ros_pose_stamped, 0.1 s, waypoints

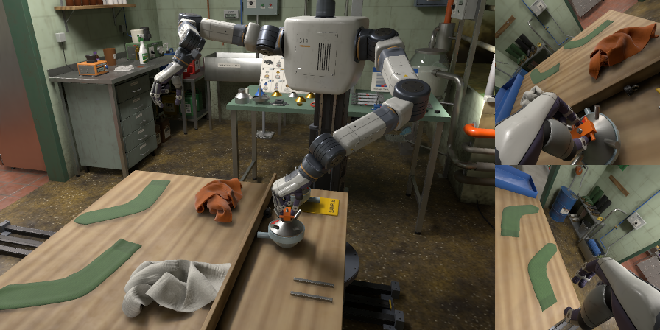R 522 -386 328, 0 -1 -100, 82 -57 0, 43, tips 15 18 125, 23 76 125, 7 76 125, -10 40 66, -22 40 59. L 654 136 104, -2 0 -100, -42 91 1, 8, tips 15 -28 124, 16 -58 126, 6 -45 63, -10 -43 56, -22 -42 51. Base. Camera 1494 517 662, -78 -47 -41, -51 86 -2
right_pose: {position: {x: 0.5223, y: -0.3864, z: 0.3276}, orientation: {x: 0.885, y: 0.465, z: -0.001, w: 0.003}}
right_gripper: {position: 0.0428}
right_thumb: {thumb_x: 0.0153, thumb_y: 0.0179, thumb_z: 0.1246}
right_index: {index_x: 0.0235, index_y: 0.0759, index_z: 0.1255}
right_middle: {middle_x: 0.0067, middle_y: 0.0756, middle_z: 0.1250}
right_ring: {ring_x: -0.0100, ring_y: 0.0403, ring_z: 0.0661}
right_little: {little_x: -0.0217, little_y: 0.0395, little_z: 0.0593}
left_pose: {position: {x: 0.6537, y: 0.1363, z: 0.1042}, orientation: {x: 0.215, y: -0.977, z: -0.004, w: 0.011}}
left_gripper: {position: 0.0083}
left_thumb: {thumb_x: 0.0149, thumb_y: -0.0283, thumb_z: 0.1243}
left_index: {index_x: 0.0157, index_y: -0.0578, index_z: 0.1260}
left_middle: {middle_x: 0.0064, middle_y: -0.0454, middle_z: 0.0630}
left_ring: {ring_x: -0.0103, ring_y: -0.0425, ring_z: 0.0559}
left_little: {little_x: -0.0219, little_y: -0.0418, little_z: 0.0507}
base: {forward: 0.0000, left: 0.0000, turn_left: 0.000}

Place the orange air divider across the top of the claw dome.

right_pose: {position: {x: 0.5220, y: -0.3867, z: 0.3269}, orientation: {x: 0.886, y: 0.464, z: 0.001, w: 0.001}}
right_gripper: {position: 0.0426}
right_thumb: {thumb_x: 0.0153, thumb_y: 0.0177, thumb_z: 0.1246}
right_index: {index_x: 0.0234, index_y: 0.0758, index_z: 0.1254}
right_middle: {middle_x: 0.0066, middle_y: 0.0762, middle_z: 0.1250}
right_ring: {ring_x: -0.0101, ring_y: 0.0403, ring_z: 0.0654}
right_little: {little_x: -0.0215, little_y: 0.0393, little_z: 0.0588}
left_pose: {position: {x: 0.6537, y: 0.1363, z: 0.0988}, orientation: {x: 0.213, y: -0.977, z: -0.004, w: 0.009}}
left_gripper: {position: 0.0000}
left_thumb: {thumb_x: 0.0179, thumb_y: -0.0433, thumb_z: 0.1203}
left_index: {index_x: 0.0179, index_y: -0.0435, index_z: 0.1209}
left_middle: {middle_x: 0.0063, middle_y: -0.0454, middle_z: 0.0630}
left_ring: {ring_x: -0.0105, ring_y: -0.0428, ring_z: 0.0558}
left_little: {little_x: -0.0215, little_y: -0.0418, little_z: 0.0505}
base: {forward: 0.0004, left: 0.0000, turn_left: 0.000}
